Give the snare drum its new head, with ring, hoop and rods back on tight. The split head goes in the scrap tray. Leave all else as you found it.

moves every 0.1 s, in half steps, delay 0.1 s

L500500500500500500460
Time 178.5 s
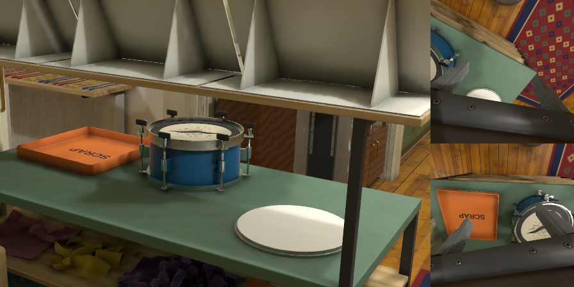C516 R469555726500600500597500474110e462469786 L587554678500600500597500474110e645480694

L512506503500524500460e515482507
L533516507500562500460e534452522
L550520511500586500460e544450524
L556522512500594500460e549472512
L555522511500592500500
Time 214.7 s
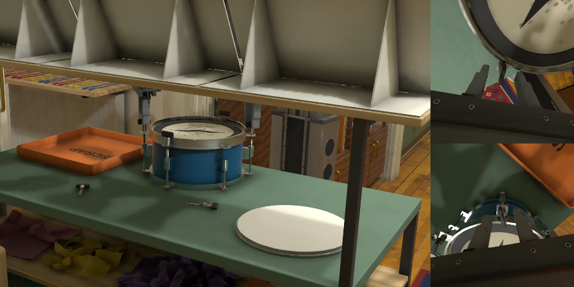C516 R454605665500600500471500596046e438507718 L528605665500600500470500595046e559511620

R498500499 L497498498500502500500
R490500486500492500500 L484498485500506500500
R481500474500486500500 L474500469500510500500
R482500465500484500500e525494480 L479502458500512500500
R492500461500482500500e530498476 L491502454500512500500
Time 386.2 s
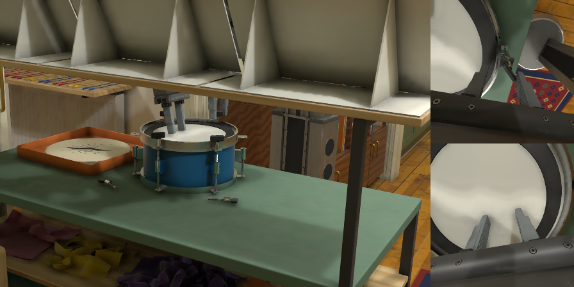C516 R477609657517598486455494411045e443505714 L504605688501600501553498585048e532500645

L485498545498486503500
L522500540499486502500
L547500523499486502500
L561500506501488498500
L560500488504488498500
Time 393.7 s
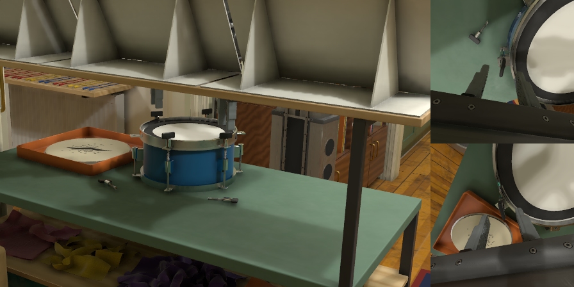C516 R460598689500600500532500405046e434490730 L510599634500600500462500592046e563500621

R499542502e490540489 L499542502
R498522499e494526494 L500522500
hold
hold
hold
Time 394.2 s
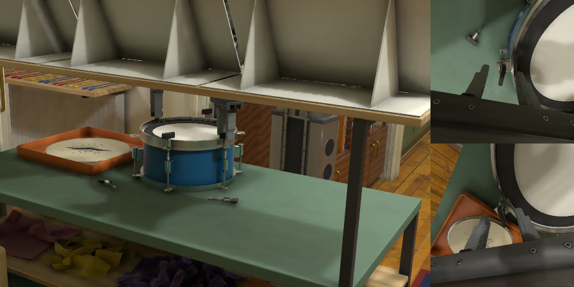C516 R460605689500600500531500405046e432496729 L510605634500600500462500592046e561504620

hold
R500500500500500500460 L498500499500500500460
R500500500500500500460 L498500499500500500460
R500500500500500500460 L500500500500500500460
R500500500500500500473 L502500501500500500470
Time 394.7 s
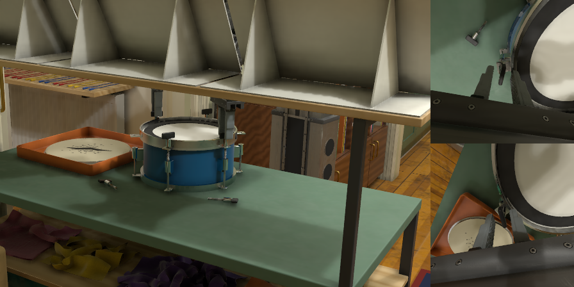C516 R460605690500600500531500405020e432496729 L510605634500600500462500592023e561504620

hold
hold
hold
hold
R508500505500506500500 L500500500500506500500
R517500511500510500500 L500500500500510500500
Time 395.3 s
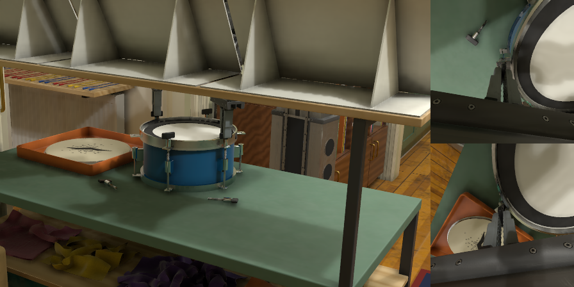C516 R460605689500600500533500405006e432496728 L510605634500600500461500592006e561504620

R522500514500512500500 L501500498500512500500
R523500512500512500500 L501500498500512500500
R521500511500512500500 L503500499500512500500
R522500510500512500500 L503500499500512500500
R522500510500512500500 L502500501500512500500
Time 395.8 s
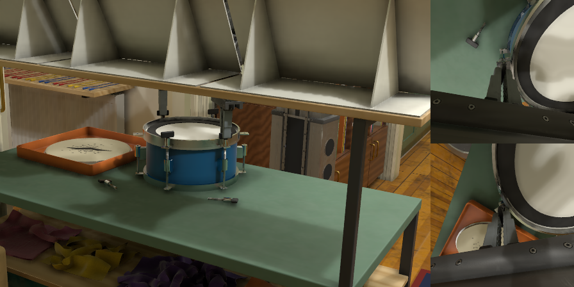C516 R465605693500600500524500403006e433496728 L510605633500600500468500595006e561504620

R524500511500512500500 L502500501500512500500
R524500511500512500500 L502500501500512500500
R522500510498512499500 L503500499500512500500e498492503
R521500511498512499500 L503500499500512500500
R520500510500510500500 L503500499500512500500
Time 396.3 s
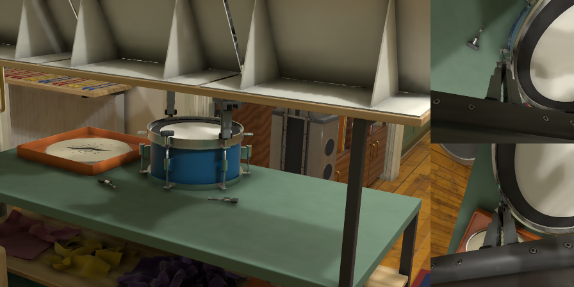C516 R470605696499600500515500401006e434496726 L510605633500600500477500597006e561503621

R513500506
R506500502500504500500
hold
hold
R503500499500502500524 L503500499500502500524
hold
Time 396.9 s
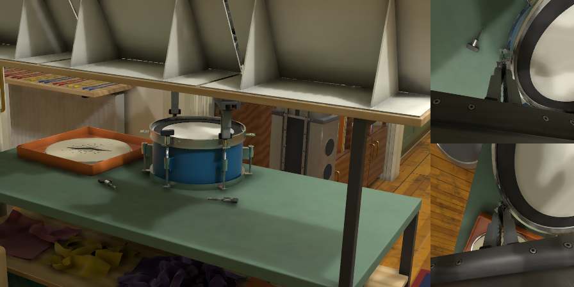C516 R473605698499600500512500401006e435496726 L510605633500600500481500598006e561503621

hold
R502500501
hold
L499498502
hold
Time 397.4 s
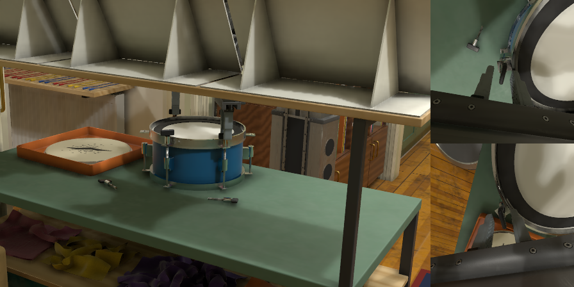C516 R473605698499600500511500401030e435496725 L510605633500600500482500598030e561503621

hold
hold
R500474500500500500516 L500476500500500500516
R500452493500500496500 L503452507
R499454457503500485500 L517454544500496500500
R498470418508500472500 L533472583500494500500
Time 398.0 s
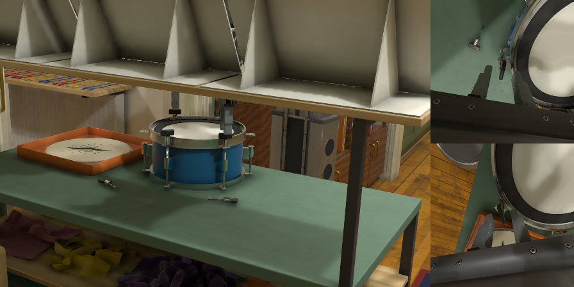C516 R473600697501600500511500401034e435493728 L510600633500600500482500598043e562499621

R497478398510500466500e505518484 L537480598500492500500e495476511
R494480394508500465500e517522470 L536482599501490498500e485476516
R501480398507500467500 L533484600501492498500e472482522
R512484410505498470500 L526488600501492498500e461484527
R530490424502494475500 L511494602501492498500
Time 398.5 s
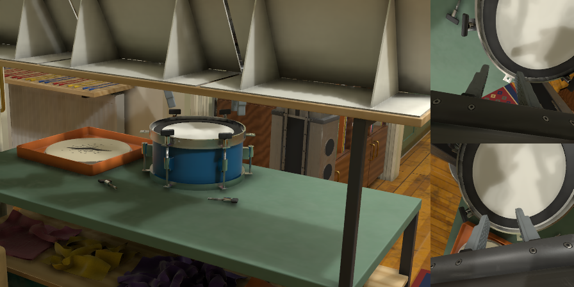C516 R473593672530595508512505401046e437497722 L519593658500600500475500597046e560493625

R546500439499490483500 L493504600501492498500
R564510453497486491500 L475514598502492501500
R579518463492484495500 L463520598502494501500
R590522470491482496500 L458522599500494500500
R584518476491482499500 L461522591500494500500e425518576
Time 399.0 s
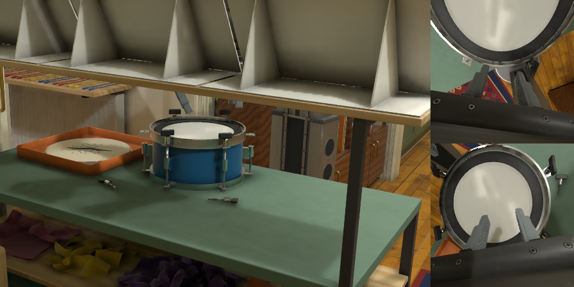C516 R487594656542590512523502403046e450504709 L516595685500600500468500595046e540494639

R552512486493490500500 L475514558
R518504495 L493504519502498501500
hold
L499500497
hold
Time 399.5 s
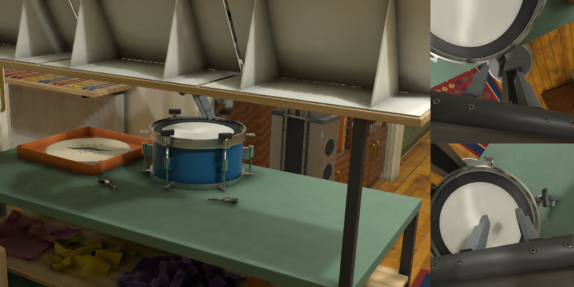C516 R499596652542590511531497405046e456507705 L510598698500600500465500594046e530497649

hold
R501524503 L500524500
R499550502 L501546498
R498556499 L502534494
R498548499 L506512490
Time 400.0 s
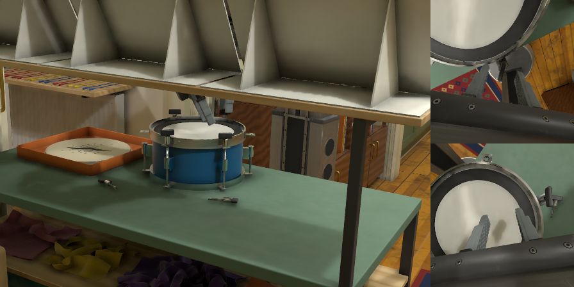C516 R499601653542590511531497405046e456510704 L510603698500600500465500594046e529501649

R500534500500500500500 L526500493
R502520501 L543498496
R502510501 L542498482
L528500461
R502510501 L501502451
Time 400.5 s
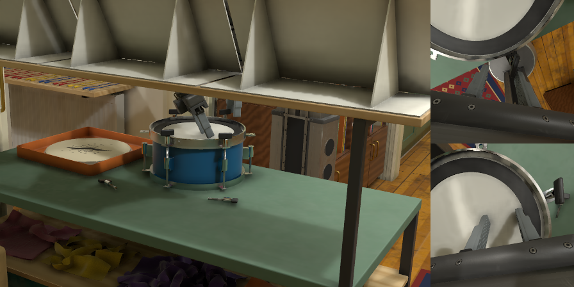C516 R498608652542590511531497405046e457515703 L517604695499600500465500594046e531502645

L478502445e523494479
L457500456
L446500473496496500500
L448500503
L462500530
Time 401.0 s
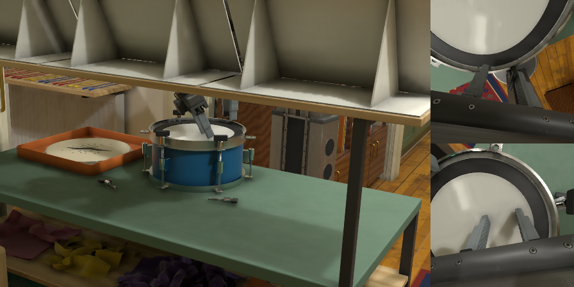C516 R499608652542590511531497405046e457515703 L512605686500600501465499594046e536502640

L485500545
L510500547
L531498537
L542498520
L547500497
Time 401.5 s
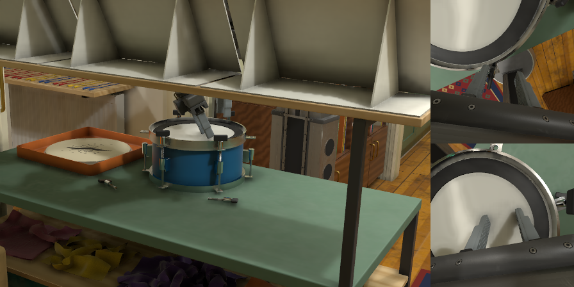C516 R498608652542590511531497405045e457515702 L510605696500600500464500593046e529503647

L543500478
L523500460
L502500452500498500500
L477500459
L460500474e505496496
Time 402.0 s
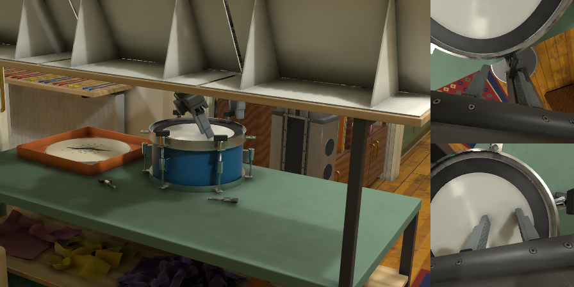C516 R498608652542590511531497405045e457515703 L518605689500600500464500593046e535503640

L450502489e490496512
L451502506
L466500531
L487500546
L511500545
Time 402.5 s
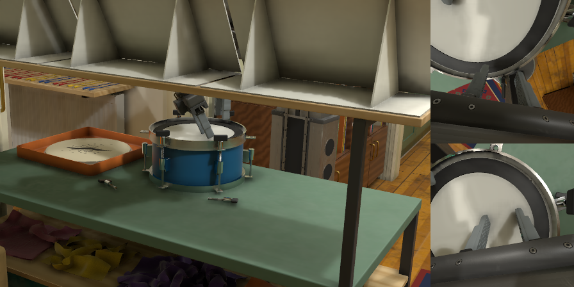C516 R499608652542590511531497405046e457515703 L507605689500600500463500593046e532503644

L533500533
L547500516
L549500501
L538500477
L523500457
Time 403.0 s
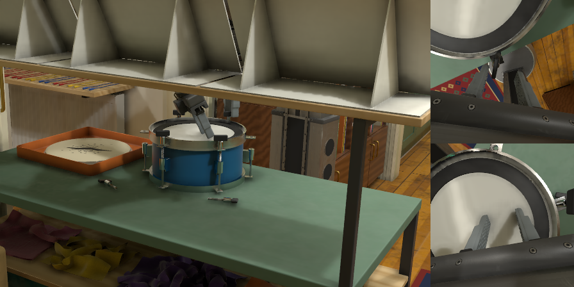C516 R499608652542590511531497405045e457515703 L516605696500600500463500593046e530503646

L499500454
L474500462
L457500475
L449500484e492494512
L453500506
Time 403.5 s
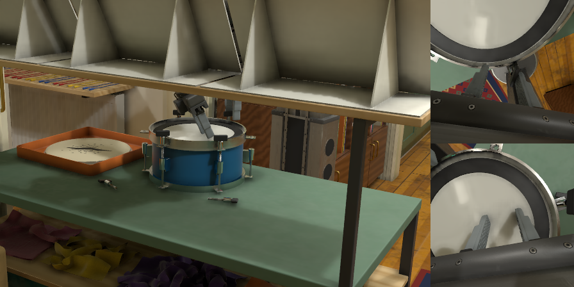C516 R499608652542590511531497405045e457515703 L514605687500600501464499593047e536503639

L465500532500498500500
L490500546
L516500546
L535500534
L543500518
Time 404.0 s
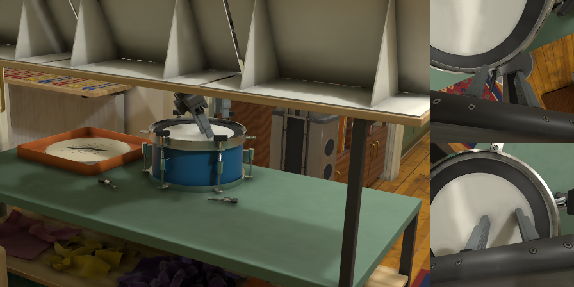C516 R499608652542590511531497405045e457515703 L509605694500600500463500593046e530503647

L545500496
L541500474
L520500458500498500500
L498502451
L474502459
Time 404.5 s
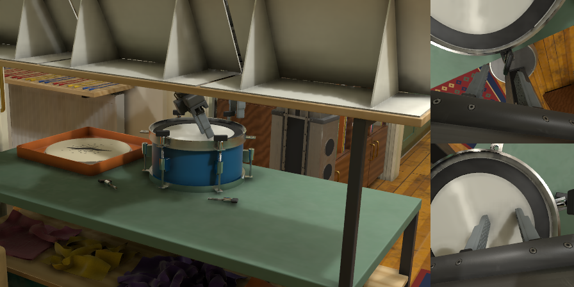C516 R499608652542590511531497405046e457515703 L519605691500600500462500593046e534503642

L459500476
L450502492
L453502510e476498527
L467500533e468494539
L490500548
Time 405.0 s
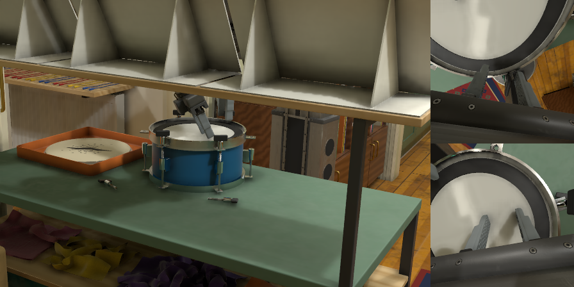C516 R499609652542590511531497405046e457515703 L509605687500600500462500593046e534503641

L514500545
L535500530
L546500510
L546500499
L530500498
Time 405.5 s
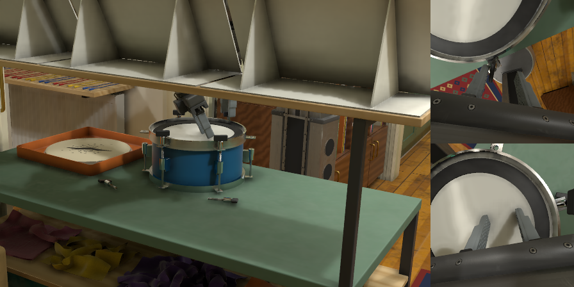C516 R499608652542590511531497405046e457515703 L514605696500600500462500593046e530503647

L510500499
hold
hold
hold
L491500492500498500500
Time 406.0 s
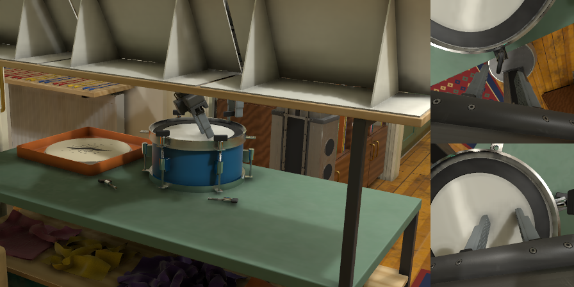C516 R499608652542590511531497405046e457515703 L517605696500600500462500593046e531503646

L484500485500496500500
L479500482
L480500483500498500500
L489500488500498500500
hold
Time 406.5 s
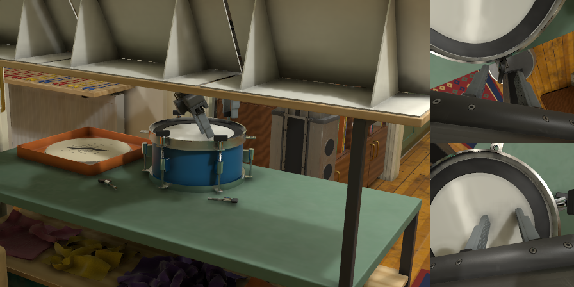C516 R499608652542590511531497405046e457515703 L514605692500600500460500592046e532503644

hold
hold
L500500500500500500460
L500500500500500500460
L500500500500500500460
L498500499500500500463
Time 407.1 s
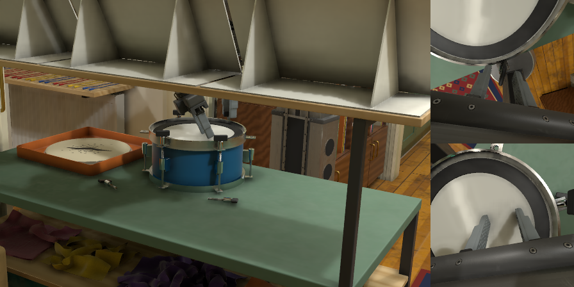C516 R499608652542590511531497405046e457515703 L513605692500600500460500592030e532503643

hold
hold
hold
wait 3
L499500502500518500500
L499500502500540500500
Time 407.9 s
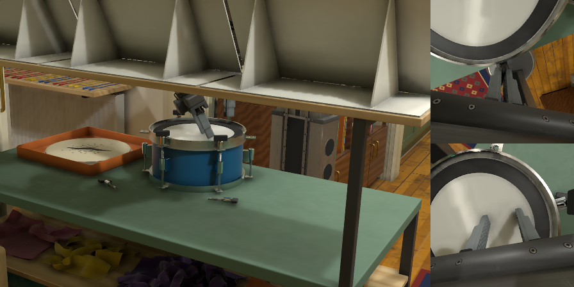C516 R499608652542590511531497405046e457515703 L513605692500600500461500592006e532503643

L500500500500556500500
L500500500500560500500
L499500502500538500500e499492502
hold
hold
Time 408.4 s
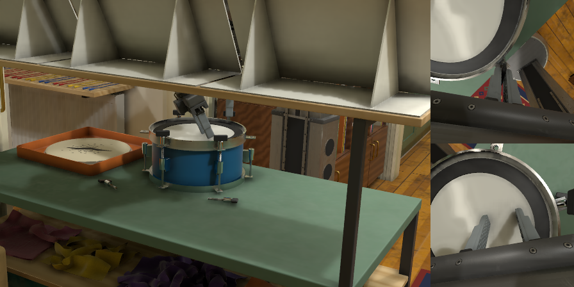C516 R499609652542590511531497405046e457515703 L513605692500600500501500600006e532503644

hold
L499500502500542500500
L499500502500582500500
L499500502500598500500e498492506
L499500502500602500500
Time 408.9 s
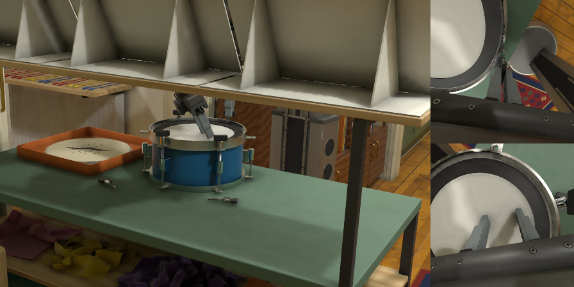C516 R499609652542590511531497405046e457515702 L513605692500600500539500592006e532502644

L499500502500602500500
L499500502500594500500
L499500502500558500500e498492506
L499500502500522500500
hold
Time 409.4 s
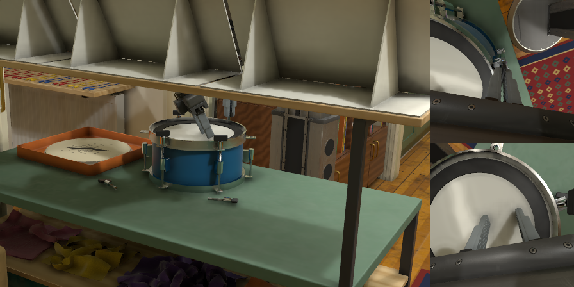C516 R499609652542590511531497405046e457515703 L513605692500600500591500541006e532500645

hold
L499500502500542500500
L499500502500584500500
L499500502500600500500
L499500502500602500500e497490508
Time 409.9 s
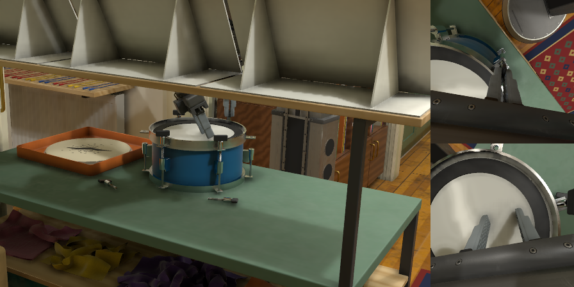C516 R499609652542590511531497405046e457515703 L513605692500600500600500502006e532500645

L499500502500600500500
L499500502500592500500
L499500502500558500500
hold
hold
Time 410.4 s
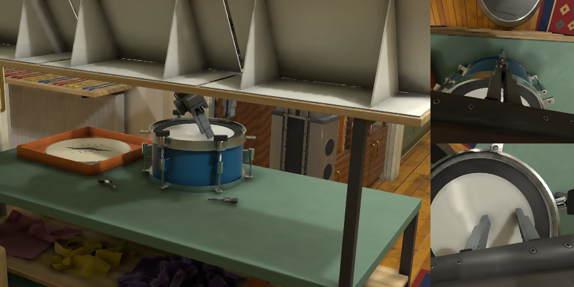C516 R499609652542590511531497405046e457515702 L513605692500600500576500435006e532498646

L499500502500500500500
hold
L500498500
L500496500
hold
hold
hold
L500496500500500500524
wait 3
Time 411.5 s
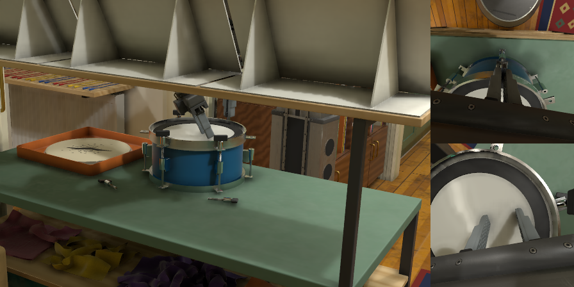C516 R499609652542590511531497405046e457515703 L513605692500600500575500434008e532498646

hold
hold
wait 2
R502476504 L500476500
R499446509503504499500 L500454496500494500500
R483446527516534505500 L502458475500470500500
